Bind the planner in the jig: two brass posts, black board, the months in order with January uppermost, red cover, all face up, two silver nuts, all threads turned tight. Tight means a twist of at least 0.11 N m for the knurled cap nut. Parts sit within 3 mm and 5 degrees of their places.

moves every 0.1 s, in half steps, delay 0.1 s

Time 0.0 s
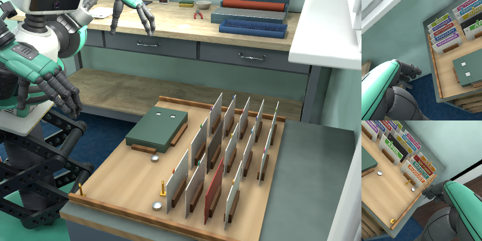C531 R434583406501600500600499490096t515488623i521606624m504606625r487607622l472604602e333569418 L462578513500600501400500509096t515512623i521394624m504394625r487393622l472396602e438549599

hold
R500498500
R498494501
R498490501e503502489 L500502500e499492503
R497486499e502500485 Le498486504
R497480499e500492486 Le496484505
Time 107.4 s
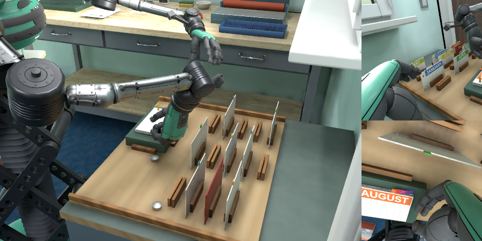C531 R483621448430541559523591465015t515532625i524562625m506562626r491540566l479539560e436569390 L516609527488578438442545568096t515512623i521394624m504394625r487393622l472396602e429567587

R503448493489494457500m500499500
R508446486486494452500
R524458459488494451500e466460453
R539472431489494453500
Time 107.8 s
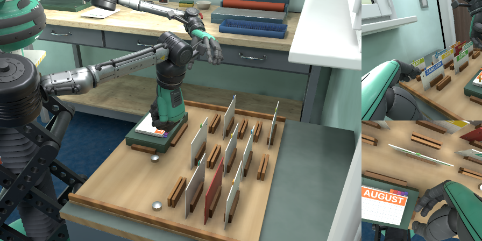C531 R486611445446567551553574459014t515532625i524562625m506561626r491540566l479539560e430563380 L516609527489578438442546568096t515512623i521394624m504394625r487393622l472396602e429567587

R551486411489494457500
R554496402489494460500
R558498397489494460500
R558498397489496460500
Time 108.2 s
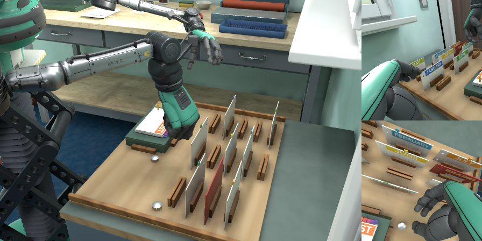C531 R497609425469585542575549456014t515532625i524562625m506561626r491540566l479539560e421556372 L516609527488578438442545568096t515512623i521394624m504394625r487393622l472396602e429567587

R558500397491496459500
R556502398492494460500
R556502398490496461500
R556502398489496460500
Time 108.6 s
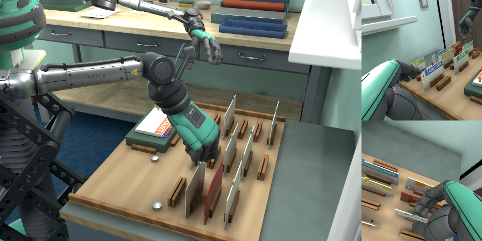C531 R511609402494594535588522457014t515532625i524562625m506561626r491540566l479539560e412552366 L516609527489578438442545568096t515512623i521394624m504394625r487393622l472396602e429567587

R555508404491496459500
R548516415491496459500
R533526444491498468500
R519530474494498475500
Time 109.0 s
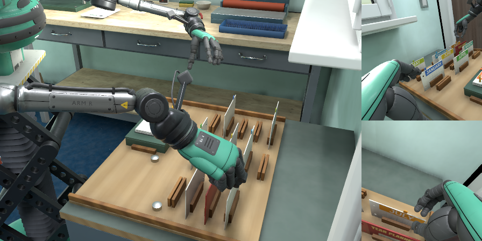C531 R523611382521594527591492459014t515532625i524562625m506561626r491540566l479539560e408551365 L516609527489578438442545568096t515512623i521394624m504394625r487393622l472396602e429567587

R507522493
R502510499500500496500
hold
hold
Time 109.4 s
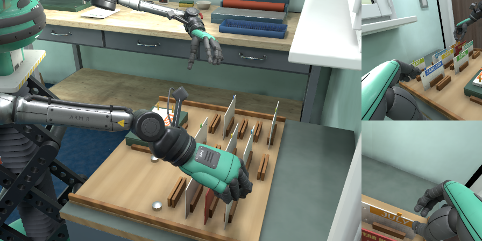C531 R524615380528593526590484460014t515532625i524562625m506561626r491540566l479539560e407553365 L516609527489578438442545568096t515512623i521394624m504394625r487393622l472396602e429567587

hold
R499518498
R499532498
R498536501501500497500
R500528500e507506503
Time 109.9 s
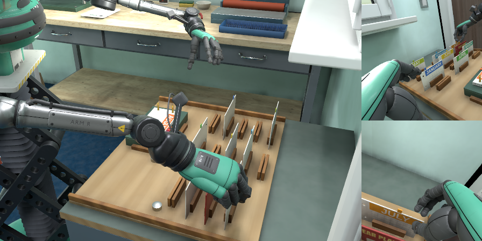C531 R524619380528593526590484460014t515532625i524562625m506561626r491540566l479539560e408554365 L516609527489578438442545568096t515512623i521394624m504394625r487393622l472396602e429567587

R500516500
hold
hold
hold
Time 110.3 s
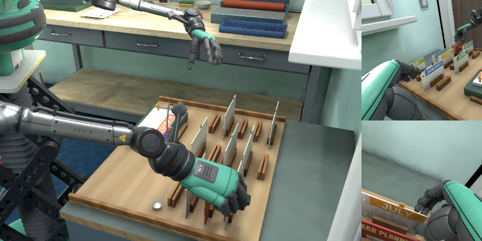C531 R524623380529592526590483460014t515532625i524562625m506561626r491540566l479539560e408555366 L516609527489578438442545568096t515512623i521394624m504394625r487393622l472396602e429567587

Rt500506500i500496500m500494500
hold
Rt500506500i500495500m500494500
Rt500505500i500495500m500494500
Rt500505500i500495500
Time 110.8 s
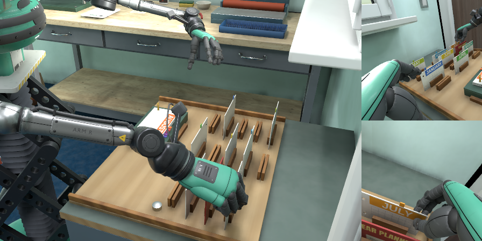C531 R524623380529592526590483460002t515538625i524557625m506555626r491540566l479539560e408555366 L516609527489578438442545568096t515512623i521394624m504394625r487393622l472396602e429567587

Rt500502499i500495500m500499499
Rt501507498i500498499m500496498
Rt502515494i499495497m499492495r500500498l500500498
Rt503523491i498492496m499488494r500500497
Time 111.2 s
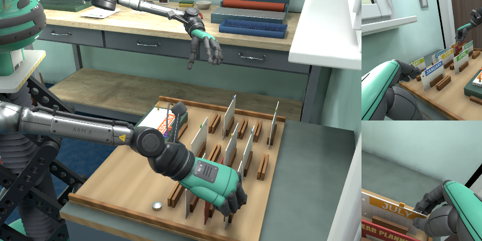C531 R524623380529592526590483460000t515539625i524553625m507553626r491540566l479539560e408555366 L516609527489578438442545568096t515512623i521394624m504394625r487393622l472396602e429567587

Rt503524490i497491496l501500497
Rm498488494r499500497
Rt502522490r499500497l501501497
R500488500i498490496r500500497
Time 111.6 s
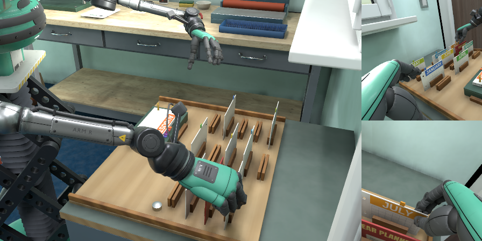C531 R524623380529592526590483460000t514542624i523554625m505553626r490540562l479539556e408555366 L516609527489578438442545568096t515512623i521394624m504394625r487393622l472396602e429567587

R500470500m501487493r500501497l500500498
R500450500501502502500r500501497l500500498
R499436498503502505500
R498422501504500510500
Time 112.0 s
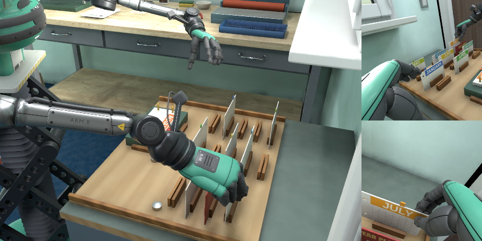C531 R524615380528592526590484459000t514542624i523554625m506553626r490541558l479539553e407553365 L516609527489578438442545568096t515512623i521394624m504394625r487393622l472396602e429567587

R499402503507500515500r500501498l500501498
R489414528510502524500
R473456562510504539500
R463492585511504547500
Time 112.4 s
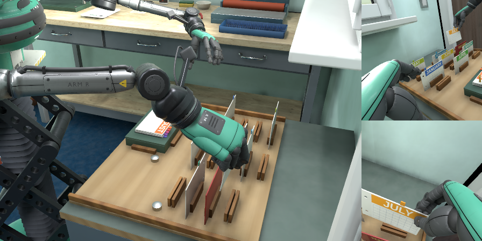C531 R522598384515594532591499458000t515542624i523554625m506553626r490542556l478540551e407548364 L516609527489578438442545568096t515512623i521394624m504394625r487393622l472396602e429567587

R460506591511506552500r499501499l500501500
R460512594511506552500
R458516595511506552500e560514535
R457518593511506552500
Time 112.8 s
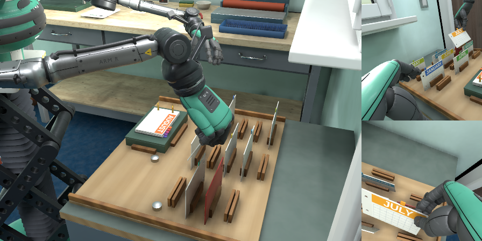C531 R512599404482590540582536456000t515542624i523554625m506552626r490543556l478541551e417551368 L516609527488578438442545568096t515512623i521394624m504394625r487393622l472396602e429567587

R459518592511506552500
R459524592510506553500
R458526590510506553500
R459528589510506550500
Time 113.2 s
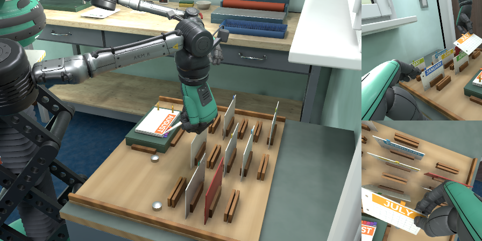C531 R502602425452573549560568457000t515542624i523554625m506552626r490543556l478541551e429555377 L516609527489578438442545568096t515512623i521394624m504394625r487393622l472396602e429567587

R458532588510506550500
R459532585511506547500
R462532578509506544500
R468528565507504538500
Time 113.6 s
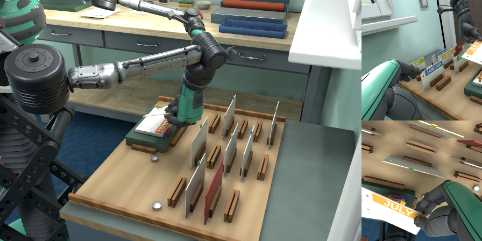C531 R493608444432547557529588462000t515542624i523554625m506552626r490543556l478541551e439562390 L516609527489578438442545568096t515512623i521394624m504394625r487393622l472396602e429567587

R474522552508504531500
R480516539505504523500
R487512527505502516500e508506521
R492506514503500508500
